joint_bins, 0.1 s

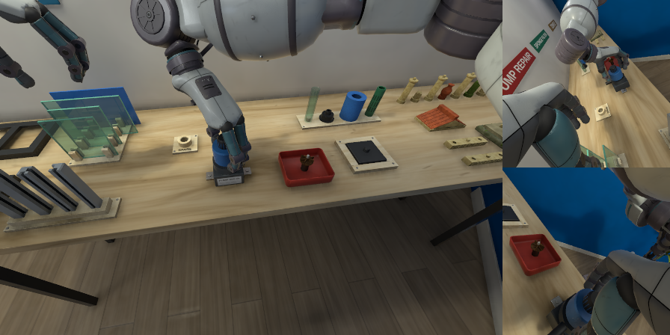R joints 138 9 -101 93 128 -108 -136, 577 86 944, 0 -1 -100, -76 -65 0, 71, tips 21 12 153, 29 104 155, 6 104 154. L joints 147 81 -93 105 122 -79 -38, 614 417 1085, 0 0 -100, -42 91 1, 64, tips 21 -16 153, 30 -100 155, 5 -100 155. Torso joints 320. Camera 246 5 1266, 65 4 -75, 7 -100 0

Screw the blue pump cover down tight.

128 128 128 128 128 128 128 150 128 128 128 129 127 128 128 128 128 128 128 128 128 128 128 128 137 128 128 128 128 128 128 128 128 128 128
